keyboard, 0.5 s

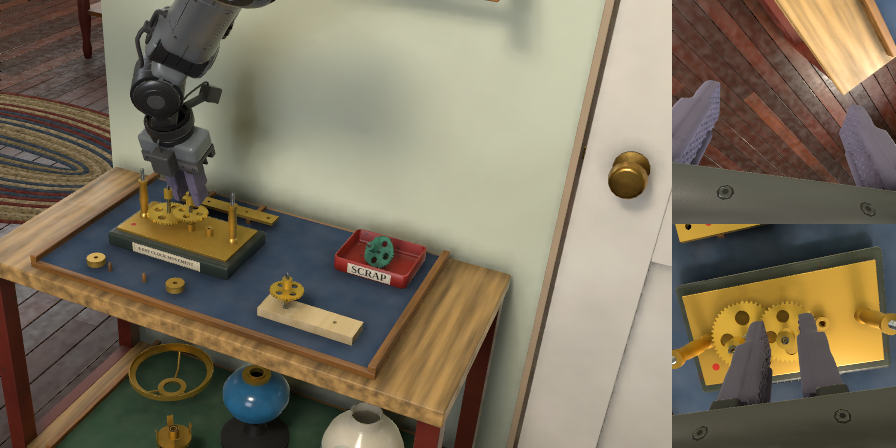R -184 616 1152, 14 94 31, 92 0 -40, 24. L -516 506 1271, 14 99 -7, 30 -11 -95, 94. Base. Camera 723, 3 50 87, 100 -6 0

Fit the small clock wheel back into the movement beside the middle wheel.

R> d49 r35 s52 e8
